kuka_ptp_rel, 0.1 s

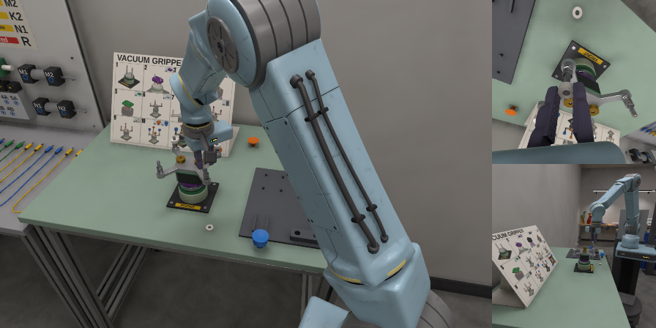R joints 11 32 -21 102 -1 57 -25, 513 -225 175, 0 -1 -100, 49 87 -1, 17. Torso joints 561. Base. Camera 149 261 651, 35 -70 -62, -89 -46 2

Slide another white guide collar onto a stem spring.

PTP_REL {A1 0.15, A2 0.28, A3 0.10, A4 0.04, A5 0.22, A6 -0.36, A7 -0.04}
GRIP(9.4)
